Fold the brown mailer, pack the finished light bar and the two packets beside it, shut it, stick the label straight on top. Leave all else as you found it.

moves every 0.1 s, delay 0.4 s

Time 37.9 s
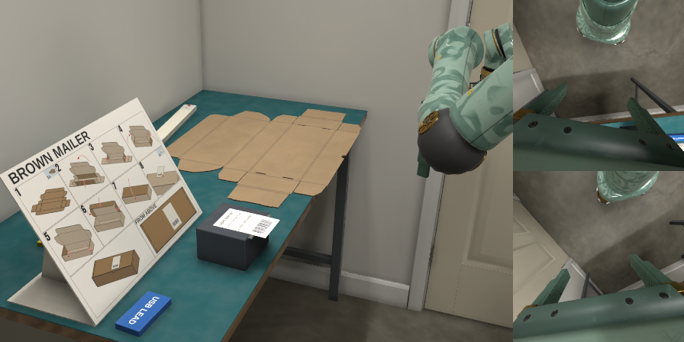C526 R640632574500600500433500426110e672591511 L592619507500600500433500426110e572578438

hold
R500501500 L500501500e497499501
R500506500e500507500 L500506500e490499502
R500513500e500514500 L500513500e485502503
R500519499e500520500 L500519499e484508503
R500524500e499523499 L500524500e486511503
R500529500e498523498 L500528500e488514503
R500526500e499523499 L500526500e490515503
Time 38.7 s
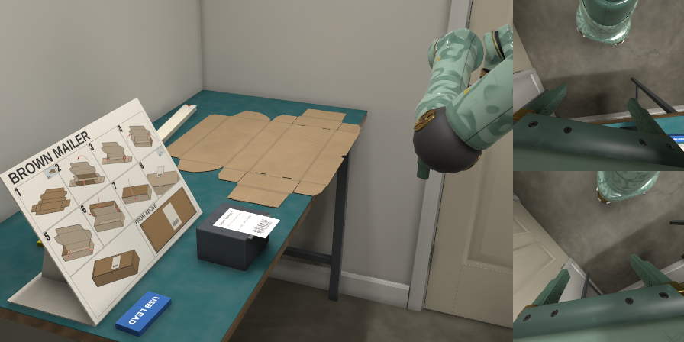C526 R640635574501600500433500426110e672593511 L592622507500600500433500426110e569578438

R501522499e500523500 L500522499e491515503
R501520500e500522500 L500520500e491515503
R500520500e499522501 L500520500e492515503
R500520500e499522501 L500520500e492515504
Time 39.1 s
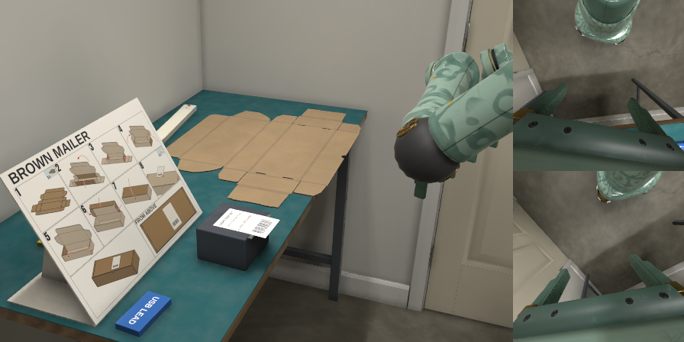C526 R640645574501600500433500426110e672601511 L592632507500600500433500426110e565582439

R500521500e500522500 L500521499e492516504
R501522499e500522500 L500521499e492516504
R500521499e500522500 L501520500e492516504
R500519499e500522501 L501519500e492515505
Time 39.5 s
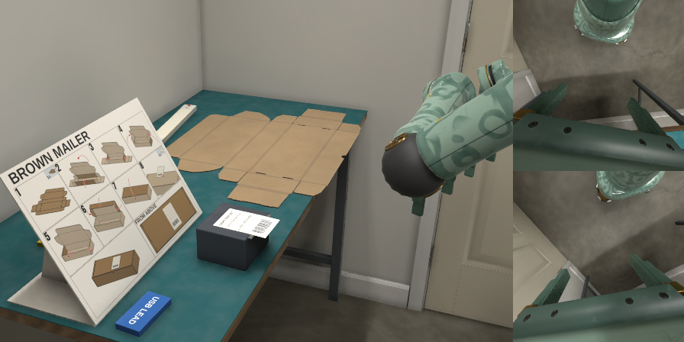C526 R640653574501600500433500426110e672610511 L592640507500600501433500426110e561588441

R500519500e499522501 L500520500e491515505
R501521500e499523501 L500521500e490514505
R500521500e499523501 L500521500e490513506
R500518500e501523502 L500517500e489511507
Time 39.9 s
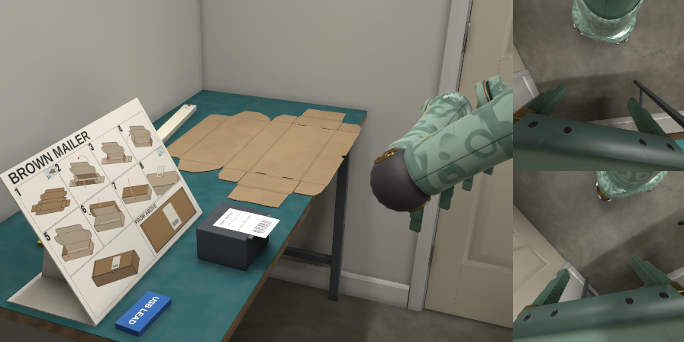C526 R640662574500600500433500426110e672619510 L592649507500600501433500426110e558595442

R500512500e502521504 L500511500e488507508
Re502513503 L500505499e490499507
Le495496504
hold
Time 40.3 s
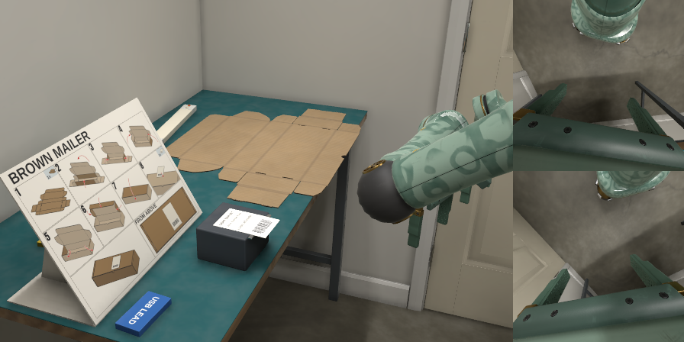C526 R640671574501600500433500426110e671629511 L592658507500600500433500426110e554601444

hold
hold
hold
L498497499
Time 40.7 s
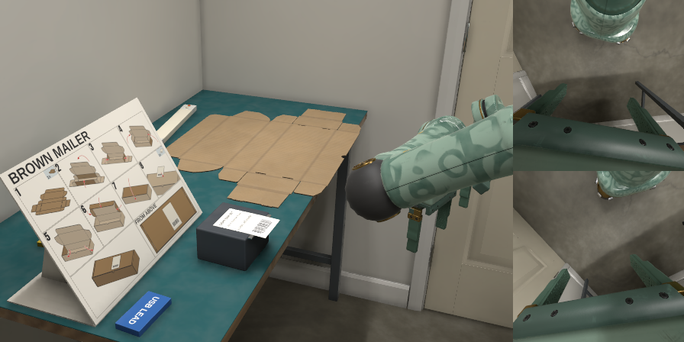C526 R640673574500600500433500426110e672634512 L591660507500600501433500426110e550602447

L492490495501499500500e489486497
L485481488501497501500e478471493
L480474479500495501500e471459488
L479471474499494500500e471454484
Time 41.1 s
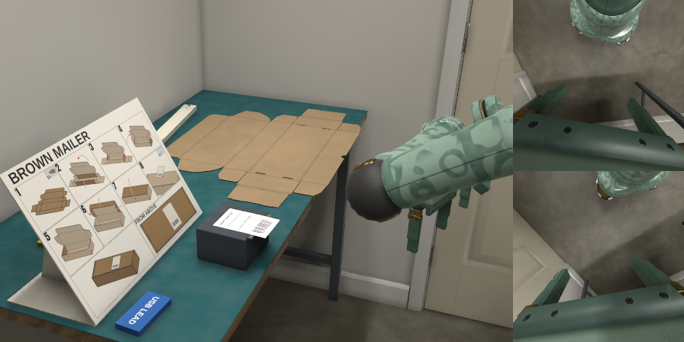C526 R640673574501600500433500426110e672634512 L591659506500600500433500426110e550601447

L483473474499493499500e476457483
L489481480498495499500e484469487
L495491489498497499500e493485494
L499497497
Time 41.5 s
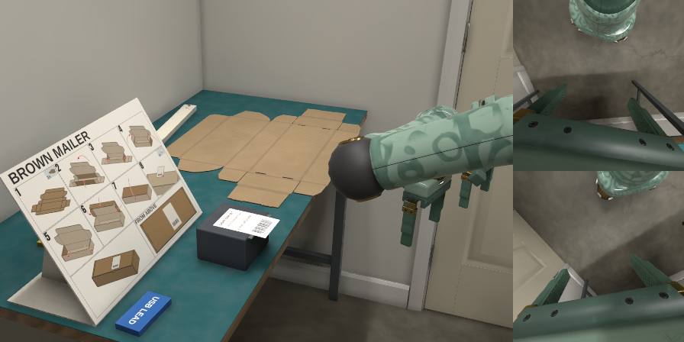C526 R640673574501600500433500426110e672634511 L585651501499600502436501423110e543591444

hold
hold
hold
R500499501
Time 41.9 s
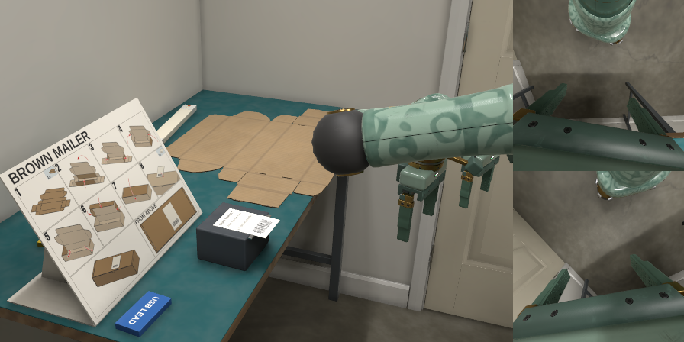C526 R640673574501600500433500426110e672634511 L581645494500600500441500419110e536579438

R501499503502499499500
R501499506504497497500
R501498509506494494500e503500505
R502496513508492492500e505501508
R502494517511490490500e505501508
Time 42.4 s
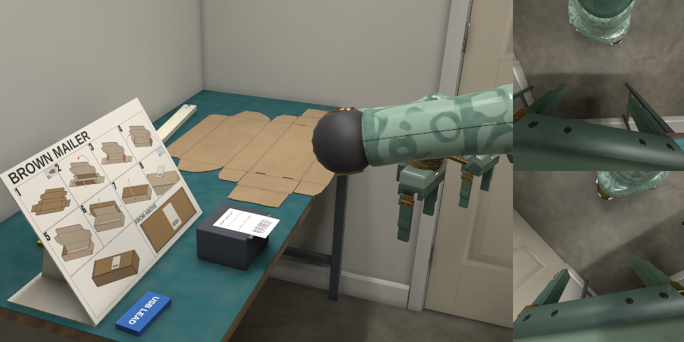C526 R640673574501600500433501426110e672634512 L581645494500600500441500419110e536578439

R502492522514488488500e505500509
R500489525516486486500e506500511
R498485528518483485500e508500513
R495481530521481483500e509500513
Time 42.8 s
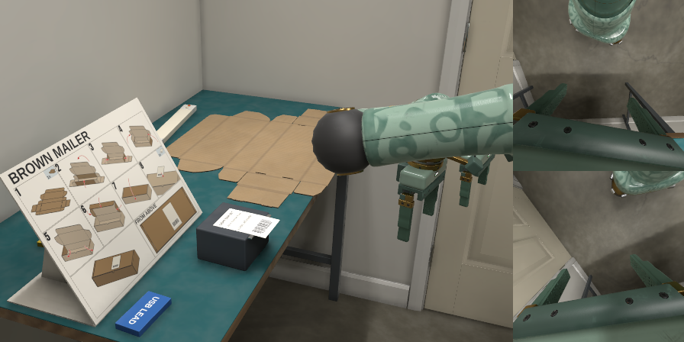C526 R640672579509599510441514421110e673634513 L581645494500600500441500419110e536578439

R492477531524479481500e510499514
R487473530526476479500e512498516
R480469528527474477500e513498517
R472466523529471476500e514497518
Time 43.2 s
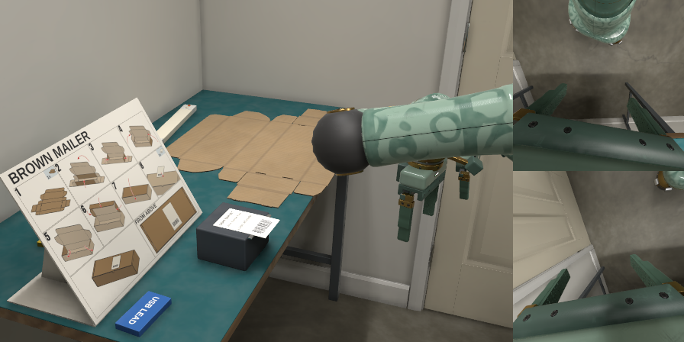C526 R640667589524590537465543417110e675634518 L581645494500600500441500419110e536579439

R464465516531469475500e516497519
R457466506532466473500e518496520
R451471494533463471500e519494521
R447477483535460468500e521492524
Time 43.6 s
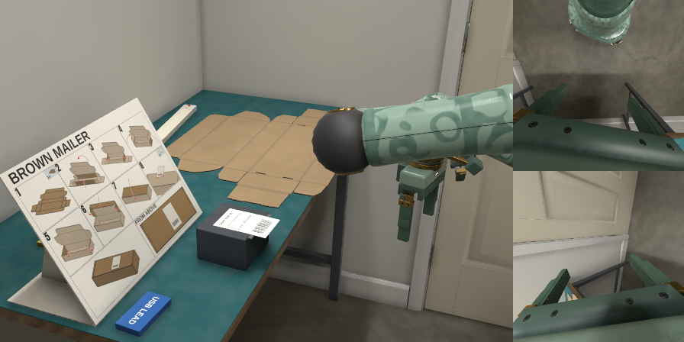C526 R633655602527560575511576436110e679633525 L581645494500600500441500419110e536578439

R445483473538458463500e523488529
R447491468544456455500e524482538
R456502471551456447500e526472547
R471514483555460442500e527464551
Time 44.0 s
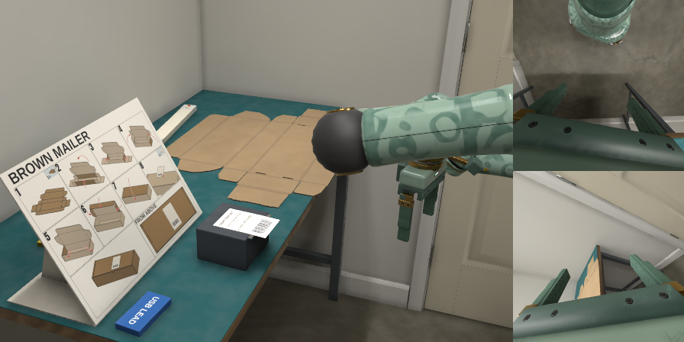C526 R614642602496513599562578492110e685632533 L581645494500600500441500419110e536579439

R487523498554467442500e525460548
R499527509548474447500
R506526513540479453500
R509523512532481458500
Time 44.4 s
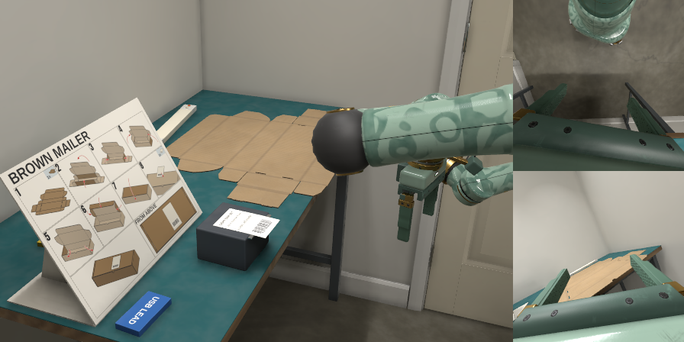C526 R594641591434477572573504568110e694625547 L581645494500600500441500419110e536579439

R510518508525482462500
R511514504521483466500
R513511499518482469500
R517509496516481471500e511482509
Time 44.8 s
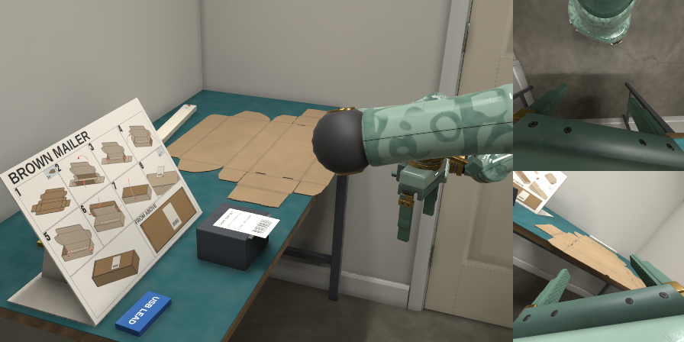C526 R594652594406504533518422560110e703610564 L581645494500600500441500419110e536578439

R522506495515480472500e511482508
R526504494515479473500e510481507
R529500494514478475500e509481507
R533499494512478476500e509482506
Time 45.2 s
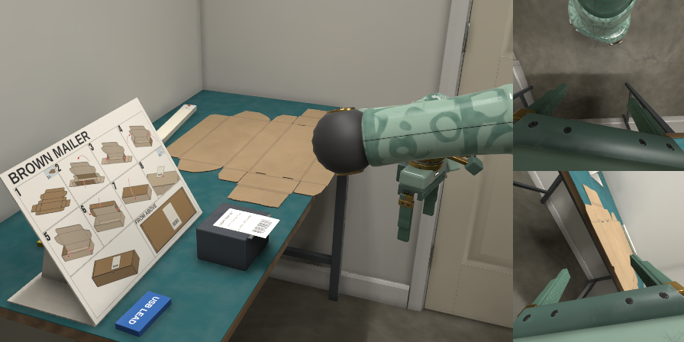C526 R599658595410541516465412532110e708600570 L581645494500600500441500419110e536579439

R535497495511477477500e509483505
R536495497511477478500e508484504
R537493498510478479500e506485504
R537491499508479480500e507486503
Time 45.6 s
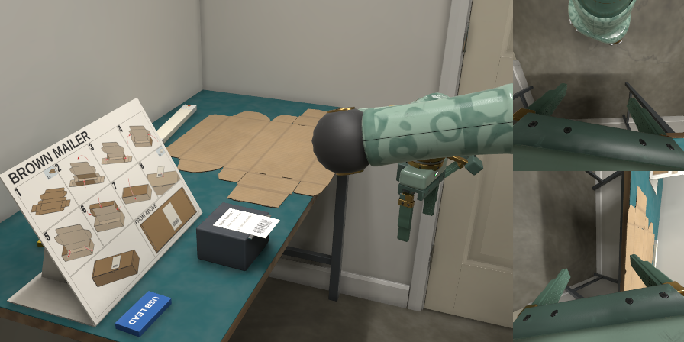C526 R611659593429570503430429498110e712592573 L581645494500600500441500419110e536578439

R537489500507480482500e507487502
R535488501507480483500e507489501
R533487502506481484500e506489501
R531487503505483485500e505490501
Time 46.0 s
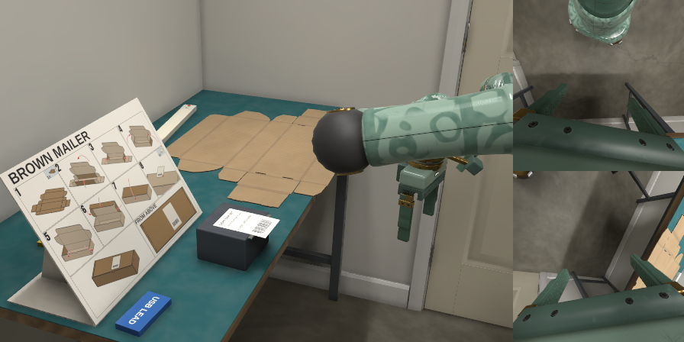C526 R626657592454588496418455464110e716585575 L581645494500600500441500419110e536579439

R528488503504485487500e505492500
R525488503504487489500
R522489503503488490500
R518490503503490491500
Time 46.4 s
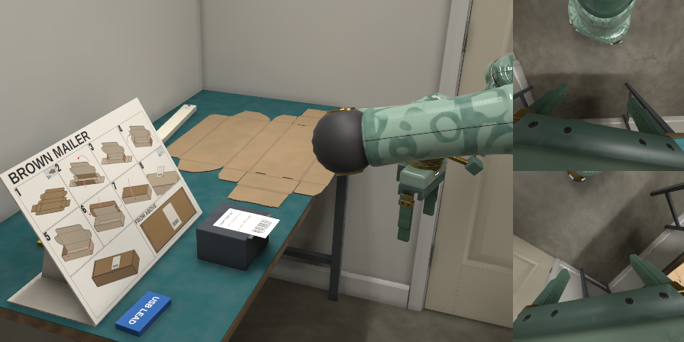C526 R641652593477597496424479439110e720580576 L581645494500600500441500419110e536579439

R515492503502492493500
R511494502501494495500
R508496501501496496500
R504497500
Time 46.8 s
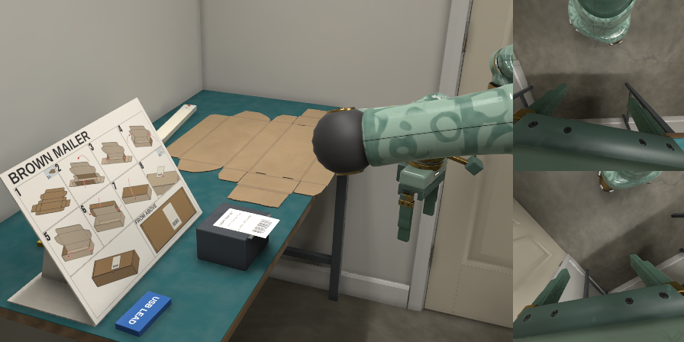C526 R651647595493600498435494424110e722576576 L581645494500600500441500419110e536578439

hold
hold
hold
hold
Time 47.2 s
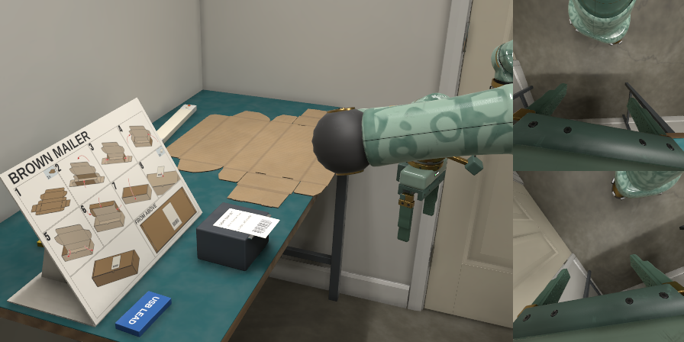C526 R655645595500600500441500419110e723574576 L581645494500600500441500419110e536579439

B501499501
B504498502
B506496502
B508495503
B510494504
B513492506
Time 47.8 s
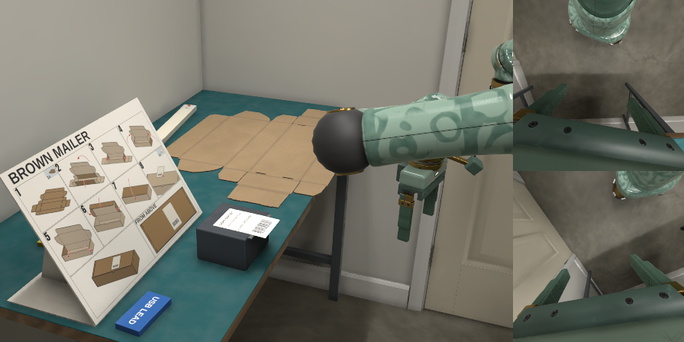C526 R655645596500600500441500419110e723574576 L581645494500600500441500419110e536579439

R500500500 B515491507
B517490507
B519489508
B521487509
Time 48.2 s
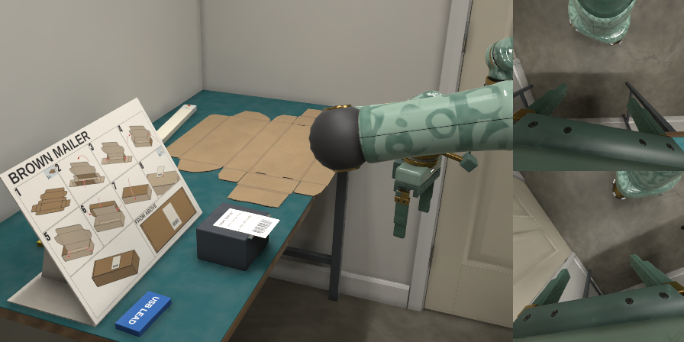C526 R652645600500600500442500419110e720574580 L580645497500600500442500418110e535579441

B523486510
B524485510
B526485511
B527484511
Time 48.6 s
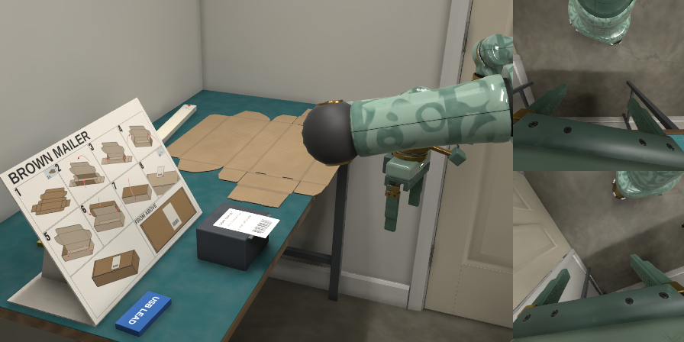C526 R646645608500600500444500417110e715574589 L576645504500600500444500417110e533579446

B528483512
B529482512
B530482513
B531481513
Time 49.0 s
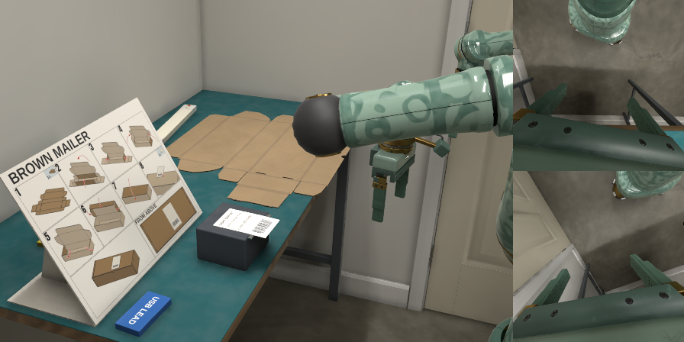C526 R638645619500600500446500416110e708574602 L571645513500600500447500415110e529579454

B532481514
B532481514
B532481513
B533480513
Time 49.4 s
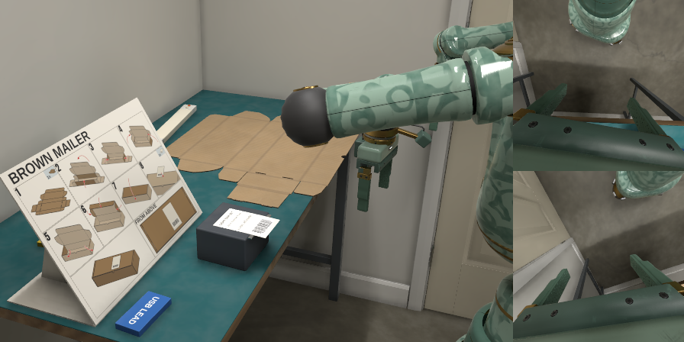C526 R628645632500600500449500414110e699574617 L565645523500600500450500414110e525579463

B533480514
B532481514
B531481513
B530482513
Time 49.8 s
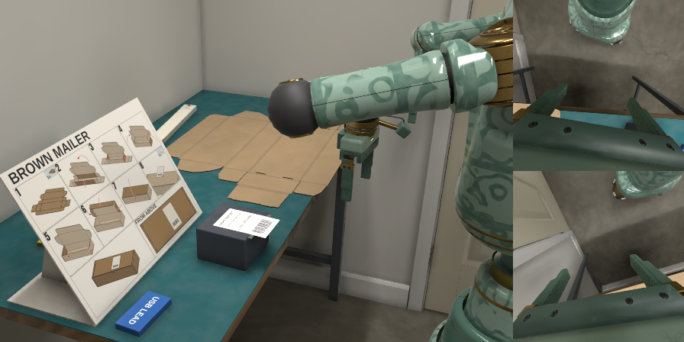C526 R616645645500600500453500412110e687574633 L557645534500600500453500412110e520579472

B530482513
B529483512
B528483512
B526484511
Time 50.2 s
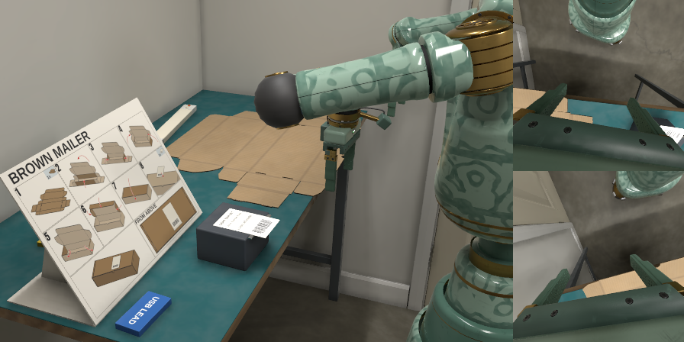C526 R604645658500600500456500410110e676574649 L550645545500600500457500410110e515579481

B525485511
B524486510
B522487509
B520488508
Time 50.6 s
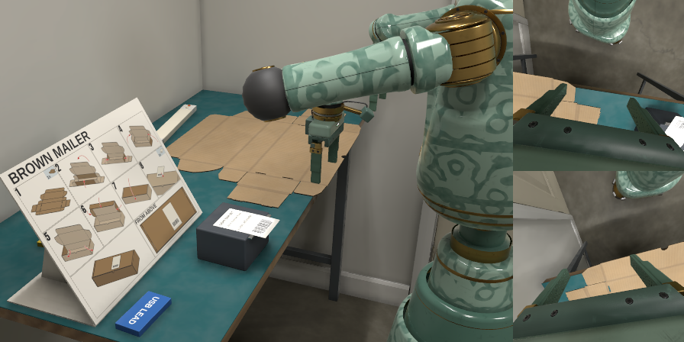C526 R592645671500600500460500408110e662574666 L541645555500600500460500408110e509579492

B518489508
B516490507
B514491506
B512493505
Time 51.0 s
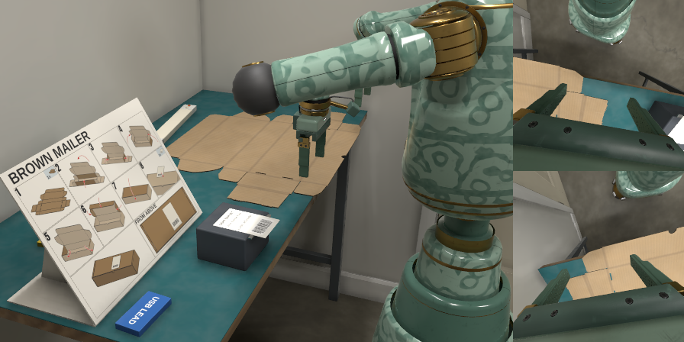C526 R583645678500600500462500408110e655574674 L536645562500600500462500407110e506579496

B509494504
B507495503
B505497502
hold
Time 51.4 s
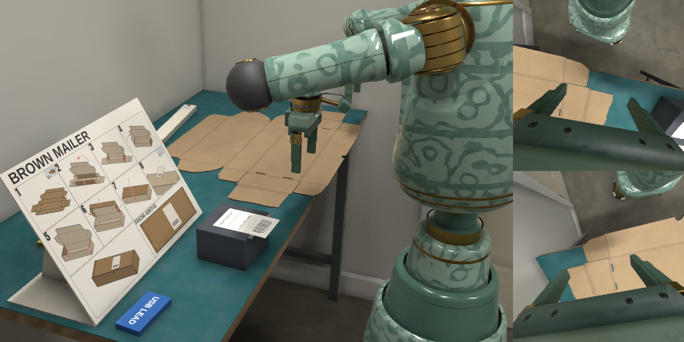C526 R577645684500600500464500407110e648574681 L532645567500600500464500407110e502579501

hold
hold
hold
hold
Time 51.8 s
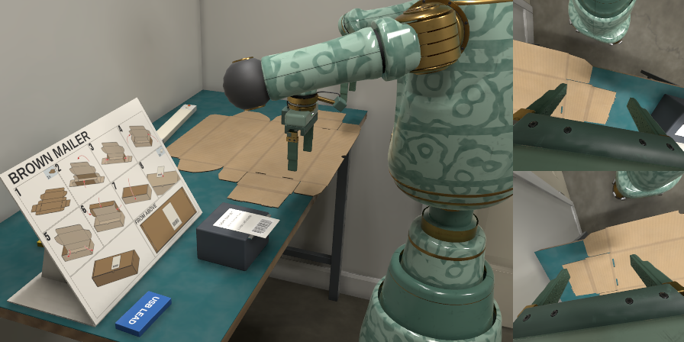C526 R574645686500600500464500407110e645574685 L530645569500600500465500406110e501578503

hold
hold
R504504507500500500471 L501504499500500500470
R508510514500500500460 L501509499500500500460
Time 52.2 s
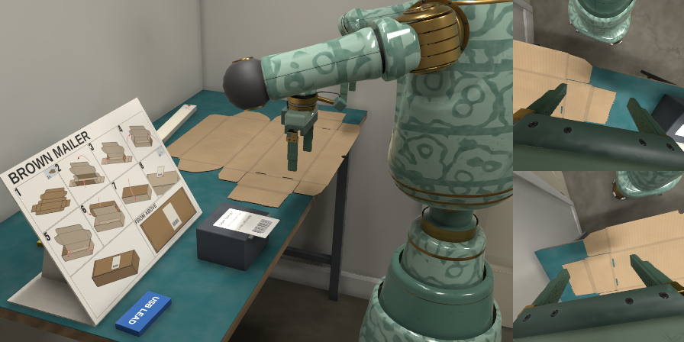C526 R574645686500600500464500407110e645574685 L530645569500600500465500406110e501578503

R510513518500500500460 L501512499500500500460
R510513518500500500460 L502512499500500500460
R510513518500500500460 L502513499500500500460
R510515517500500500467 L502515499500500500467
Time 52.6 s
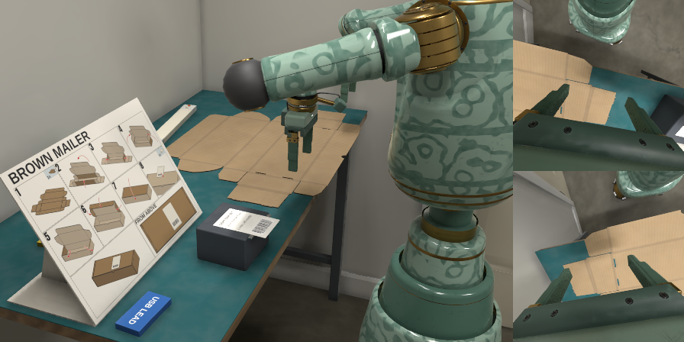C526 R575646688500600500464500407087e645574685 L530646568500600500465500406086e501579503

R508521514 L501521501
R505527509 L502527503
R502527503 L503526504
R500521498 L502520503501501500500
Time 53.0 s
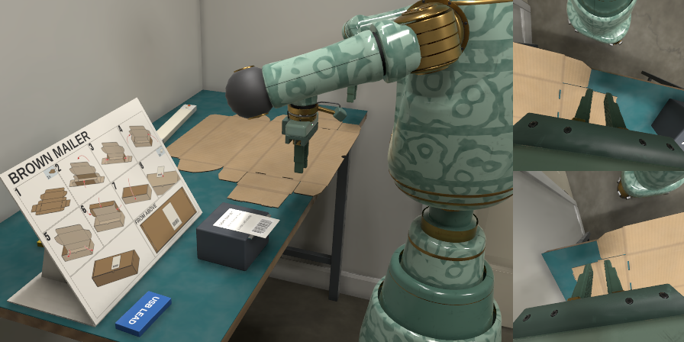C526 R579652696500600500464500407008e647575685 L531652568501600499465500406008e502582503

R499513497 L502513502
R500506498 L501507501
R500502499
hold
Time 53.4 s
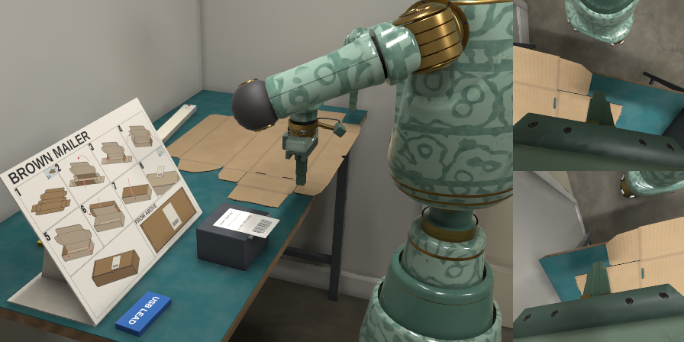C526 R581663699500600499464499407000e646578684 L532662570501600499465500406000e505589504

hold
hold
hold
R500507499 L500507501
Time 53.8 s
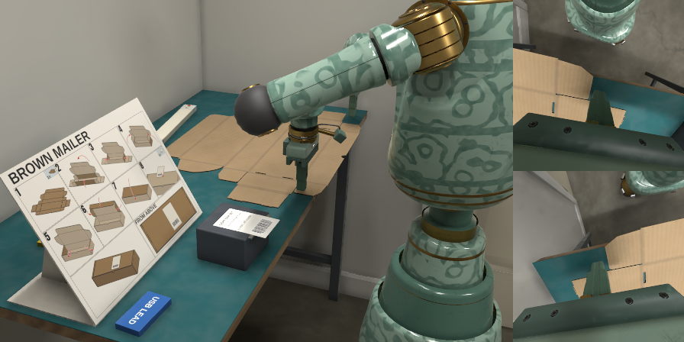C526 R581665698500600500464500407000e645580683 L532665570501600500464500407000e506591505

R499513497 L500514501
R499515497 L500516501
R500511499 L500512500
R500509499 L501508500
R500506499 L501506500
R499505497 L502505502
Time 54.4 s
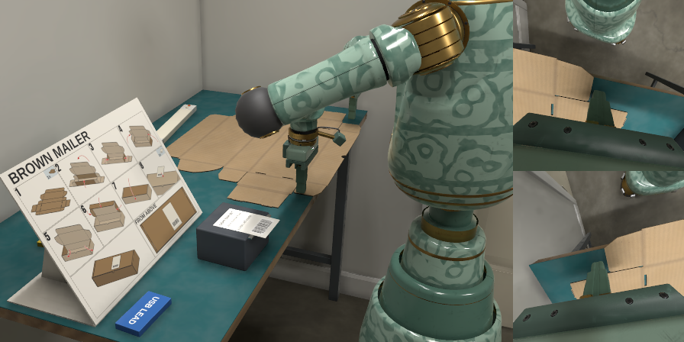C526 R581668698500600500465500407000e644582683 L532668570501600500464500407000e506593505

R498505495 L502505505
R497504493 L503504507
R497503491 L504504508
R497501493 L503501507
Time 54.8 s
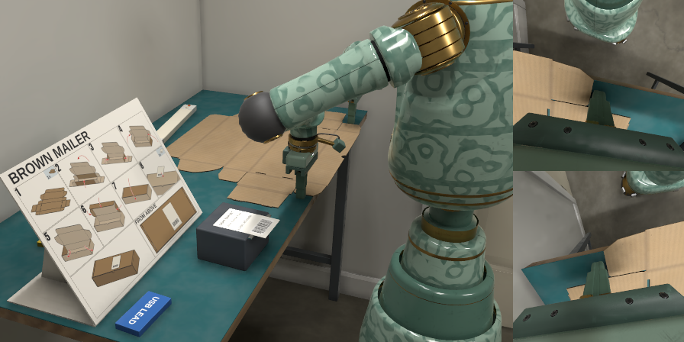C526 R581671697500600500464500407000e643584683 L532671570500600500464500407000e508595505

R498498495 L503498506
R499495497 L502496505
R498494495 L502494503
R495496487 L499494495
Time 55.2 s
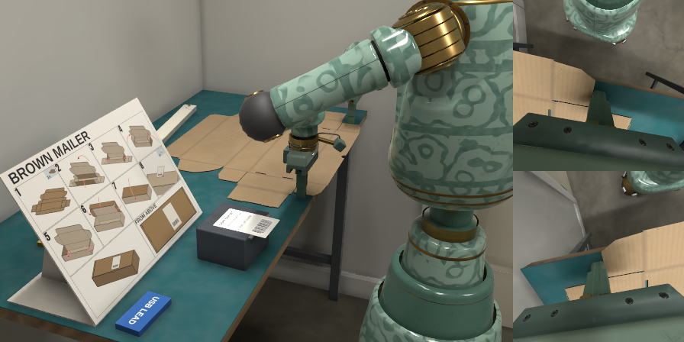C526 R580671696500600501465501406000e643584683 L532671571500600499464499407000e508595507

R491498478 L496497487
R489499473 L493499482
R489500472 L493499480
R489500473 L493498480
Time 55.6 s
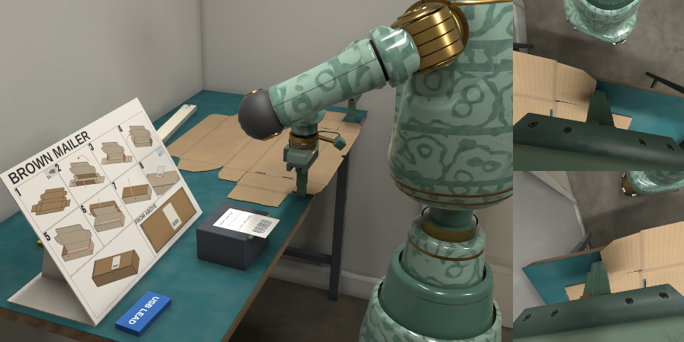C526 R580670696501600501464501407000e643583683 L532670572500600499464499407000e507594507

R489500473 L494499481
R490499475 L494499483
R491499477 L495499485
R493500483 L498499491
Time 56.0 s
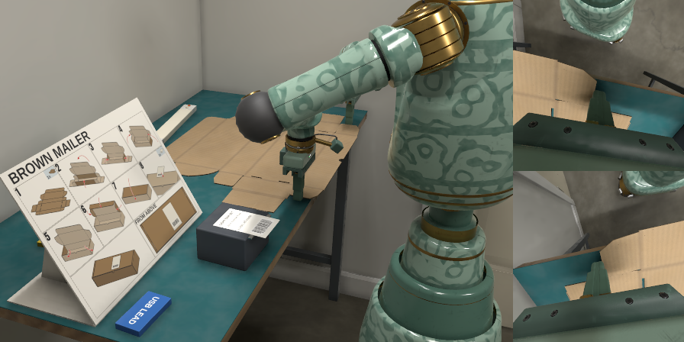C526 R577669688501600502464502407000e642584683 L529669565500600499464499407000e506593499

R495500488 L500499496
L501499500
hold
hold
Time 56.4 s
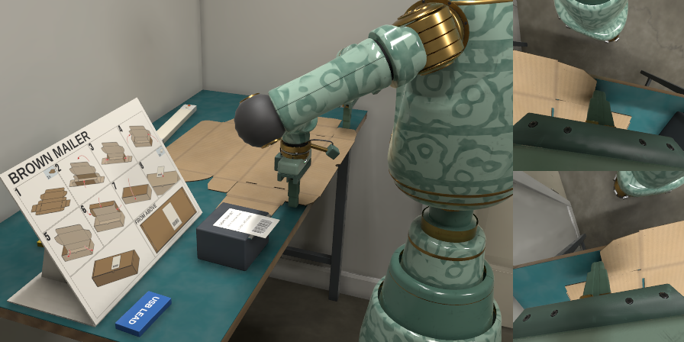C526 R574669680501600502464502407000e640586682 L526669556500600499464499407000e506591491

R498495495 L502494505
R498490495 L502489507
R497484492 L503484510
R496482487 L505481513
